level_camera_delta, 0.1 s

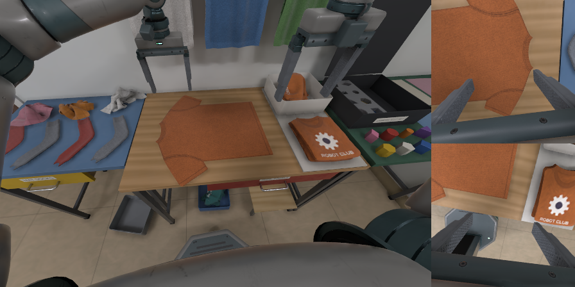R 227 232 346, 0 100 0, 99 0 14, 119. L -162 316 508, 0 100 0, -99 0 -15, 119. Base. Camera 537, 0 79 61, 100 0 0

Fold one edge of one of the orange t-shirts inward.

R499515504500511500494 L504507474500511500494
